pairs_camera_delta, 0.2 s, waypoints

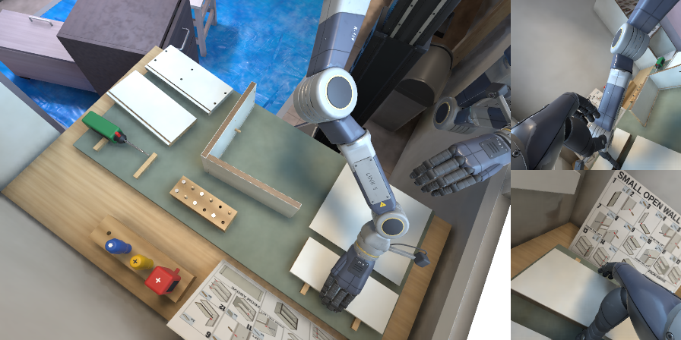R 232 297 757, -4 50 86, -55 71 -44, 96, tips 15 -20 119, 21 113 120, 4 114 121, -12 115 117, -27 109 99. L 341 11 594, -53 50 68, 76 -7 65, 33, tips 15 -23 124, 21 -71 125, 4 -71 125, -13 -71 122, -27 -74 109. Base. Camera 840, 7 -35 -93

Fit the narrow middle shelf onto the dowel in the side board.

R: position x=+0 y=+0 z=+0 thumb thumb_x=+0 thumb_y=+5 thumb_z=+3 index index_x=+0 index_y=-4 index_z=+3 middle middle_x=+0 middle_y=-5 middle_z=+3 ring ring_x=+0 ring_y=-5 ring_z=+3 little little_x=-1 little_y=-8 little_z=+5 | L: position x=+0 y=+0 z=+0 grip=+1 thumb thumb_x=+0 thumb_y=+0 thumb_z=+0 index index_x=+0 index_y=+0 index_z=+0 ring ring_x=+0 ring_y=+0 ring_z=+0 little little_x=+0 little_y=+0 little_z=+0 | base forward=+0 left=+0 turn_left=+0.0
